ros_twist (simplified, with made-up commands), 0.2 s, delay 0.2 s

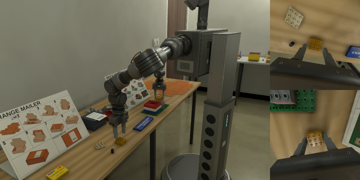R 402 -10 20, 0 0 -100, 89 46 0, 56. L 136 638 58, 0 0 -100, 20 -98 0, 56. Base. Camera -629 1229 633, 69 -64 -32, -69 -73 -3

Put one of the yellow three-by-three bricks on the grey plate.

right_twist: {linear: {x: 0.001, y: 0.002, z: 0.000}, angular: {x: 0.00, y: 0.00, z: 0.00}}
right_gripper: {position: 0.011}
left_twist: {linear: {x: 0.000, y: 0.000, z: 0.000}, angular: {x: 0.00, y: 0.00, z: 0.00}}
left_gripper: {position: 0.056}
cmd_vel: {linear: {x: 0.000, y: 0.000}, angular: {z: 0.00}}
